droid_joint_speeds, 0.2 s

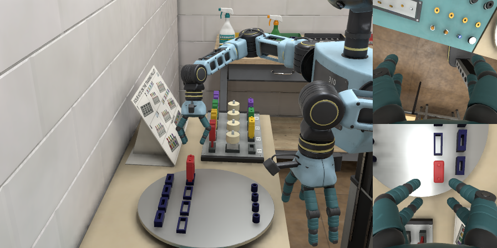R joints 89 72 -99 111 98 -67 51, 450 -253 162, 7 30 -95, 96 -26 -1, 43, tips 19 -30 131, 19 30 131, -19 29 131, -19 -30 131. L joints 25 110 -13 111 -69 96 -75, 359 442 338, 0 0 -100, 0 -100 0, 112, tips 19 66 131, 19 -66 131, -19 -66 131, -19 66 131. Torso joints 797. Base. Camera 688 1088 843, -14 -90 -42, -99 16 -2

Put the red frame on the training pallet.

[-0.12, -0.25, 0.00, -0.11, -0.06, 0.21, 0.14, 0.61, 0.000, 0.000, 0.000, 0.000, 0.000, 0.000, 0.000, 0.000, 0.000, 0.000, 0.000, 0.000, 0.03, 0.01, -0.04, 0.02, 0.00, -0.02, 0.00, 0.00, 0.000, 0.000, 0.000, 0.000, 0.000, 0.000, 0.000, 0.000, 0.000, 0.000, 0.000, 0.000, 0.005, 0.000, 0.000, 0.00]
